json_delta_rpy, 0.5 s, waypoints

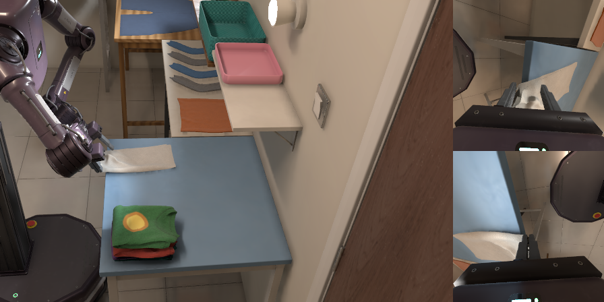R 272 -30 21, 31 24 -92, -95 8 -30, 2. L 289 82 11, 64 -6 -77, 77 4 64, 51. Base. Camera 440 -1365 1203, 17 76 -63, 99 -14 9

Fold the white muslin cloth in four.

{"right": {"position": {"x": 0.1, "y": -0.1, "z": 0.2}, "grip": 0.03}, "left": {"position": {"x": -1.8, "y": 0.1, "z": 8.1}, "rotation": {"roll": 0.0, "pitch": -0.3, "yaw": -0.1}, "grip": 0.33}, "base": {"forward": 0.1, "left": -0.1, "turn_left": 0.0}}
